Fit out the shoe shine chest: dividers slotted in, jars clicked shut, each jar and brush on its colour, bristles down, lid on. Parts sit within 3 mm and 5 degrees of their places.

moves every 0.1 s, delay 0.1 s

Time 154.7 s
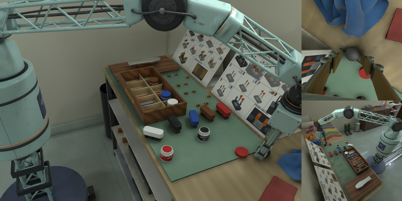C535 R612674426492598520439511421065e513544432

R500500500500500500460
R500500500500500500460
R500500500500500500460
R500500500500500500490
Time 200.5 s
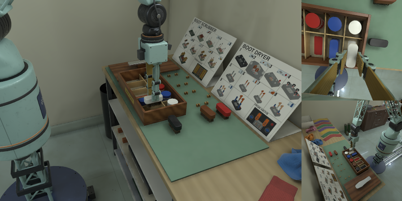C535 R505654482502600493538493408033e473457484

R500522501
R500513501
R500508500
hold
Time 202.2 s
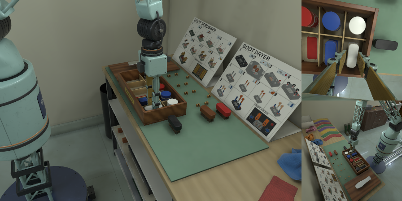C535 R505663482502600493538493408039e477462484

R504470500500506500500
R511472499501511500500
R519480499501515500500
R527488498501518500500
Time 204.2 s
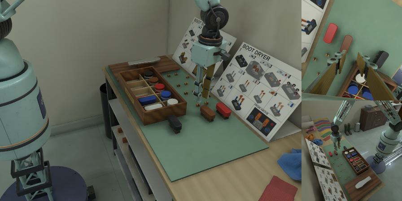C535 R561650479499600499422498438039e488475475

R516514499500514498500
R508512500500509499500
R502506501500504499500
R500502500
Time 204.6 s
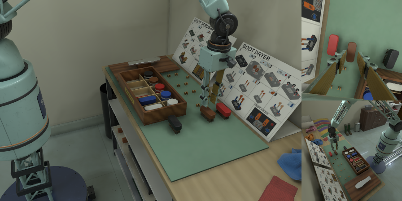C535 R567656479499600500412499453039e492481475

hold
R500500500500500499500
R501501500500500499515
R500510500
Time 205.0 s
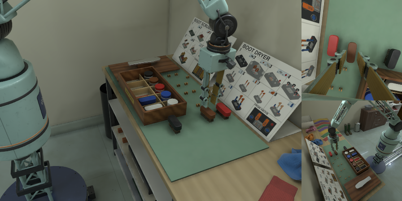C535 R567656479500600500411500453039e492480475

R499520500
R499524500
R500520500
R500512500
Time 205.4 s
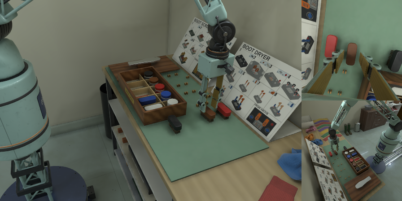C535 R567664479500600500412500453054e496486475

hold
hold
hold
R500500500500499500460
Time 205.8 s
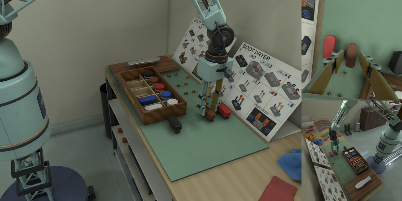C535 R567666479500600500412500453054e496487475

R500500500500499500460
R500500500500500500460
R500500500500500500460
R500500500500500500463
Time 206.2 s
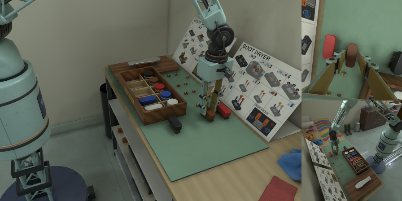C535 R567666479500600500412500453033e496487475

hold
hold
hold
R500490500500499500500
R499479501500496500500
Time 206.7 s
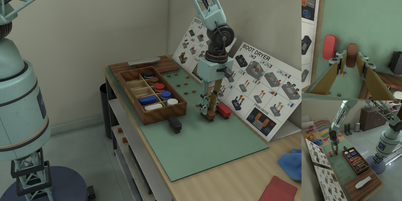C535 R567665479500600500412500452033e495486475

R493467504500490500500
R487463509500485500500
R477465515500483501500
R469473520500482502500
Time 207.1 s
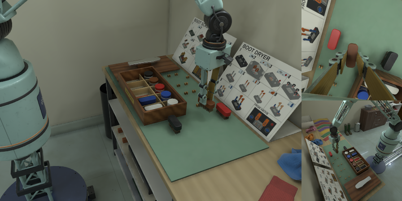C535 R561650483502600500424501436033e486473477

R464483523500482502500
R462488525500482502500
R461494526500481502500
R460498527500481502500
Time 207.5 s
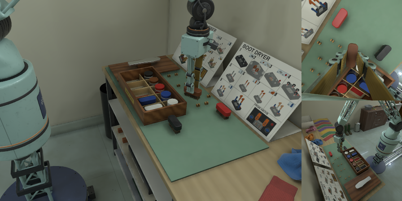C535 R545644493502600500445501417033e477462484

R460500526500482502500
R459500526500482502500
R460500526501482502500
R460500526501482502500
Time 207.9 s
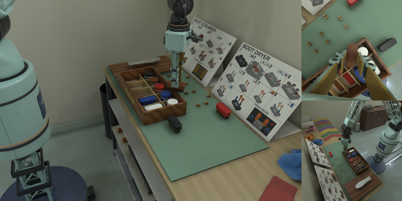C535 R527644505502600499470500405033e470456493

R461500526501482502500
R461500527500482502500
R461501526500482502500
R460500526501482501500
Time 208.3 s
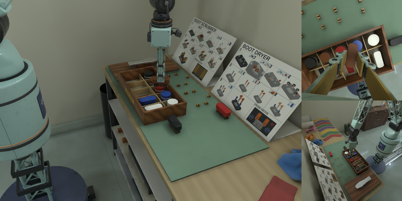C535 R510644516501600499497499400033e463452502

R460499526501482501500
R460500527501482502500
R462501526500482502500
R464500524500483502500
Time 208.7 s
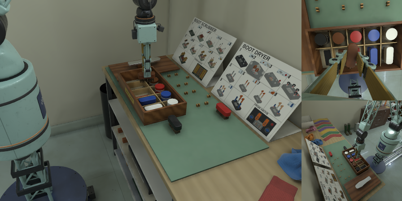C535 R493644528502600499525499403033e455448512

R471500519501487502500
R481500513501491501500
R490501506
hold
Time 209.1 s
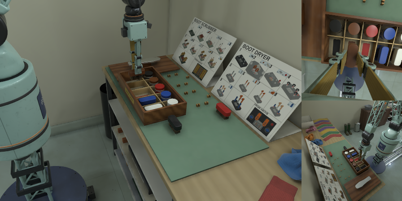C535 R483644534502600500539499408033e450447517

hold
R501500500500500501500
hold
hold
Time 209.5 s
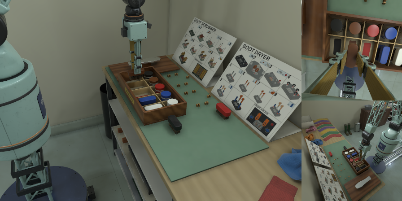C535 R483644534500600500539500408033e451447517

R500508499
R500518499
R501530499
R500535500
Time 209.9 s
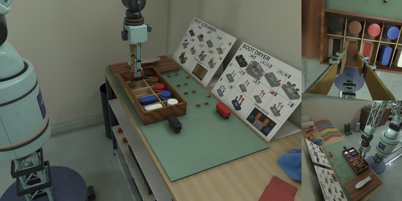C535 R483651533500600500539500408033e456453519

R500531500501500499500
R500522500
R500513499
R500508500
